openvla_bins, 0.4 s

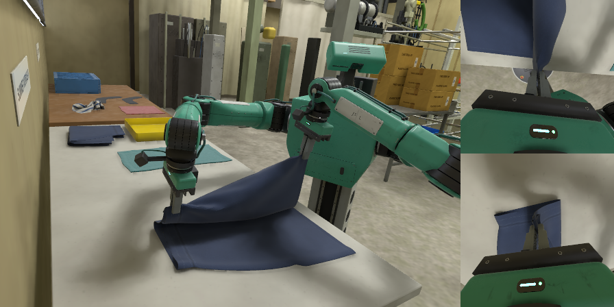R -143 138 796, -17 87 45, -45 -48 75, 6. L 232 2 963, -17 87 46, -45 -49 75, 4. Base. Camera 513, 9 -94 -32

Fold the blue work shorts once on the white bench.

125 126 134 128 126 127 11 124 125 136 128 126 127 4 133 137 127
